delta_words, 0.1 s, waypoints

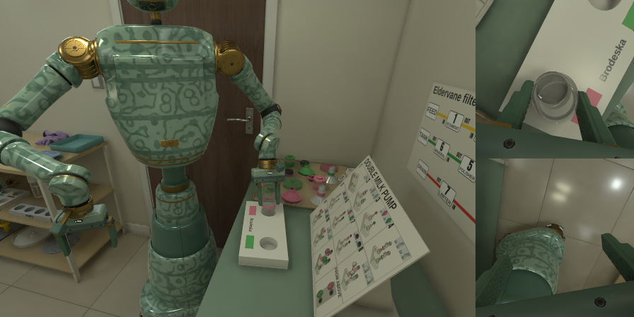R -412 503 522, 0 100 0, -96 0 -27, 110. L 113 489 726, 5 95 -32, -99 0 -15, 51. Base. Camera 1366, 0 40 91, 100 0 0

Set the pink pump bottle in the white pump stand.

R down 1 near 1 L right 1 down 5 tipnear 1 close 10 B500500499
